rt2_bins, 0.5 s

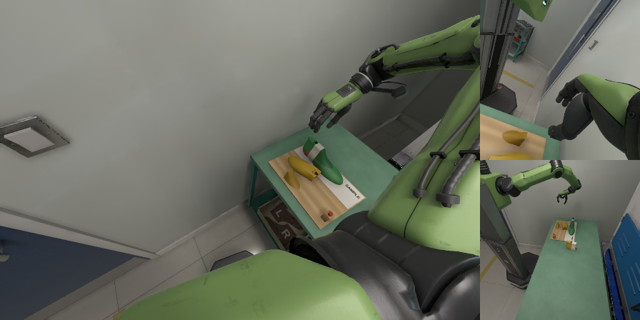R 428 -416 319, -1 18 -98, -5 98 18, 49, tips 15 14 124, 24 79 125, 7 79 125, -10 40 66. Base. Camera 117 -23 736, 53 -18 -83, -31 -95 0

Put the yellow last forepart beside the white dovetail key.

0 128 128 87 128 128 128 125 128 128 128 128 128 128 128 128 128 128 128 128 128 128 128
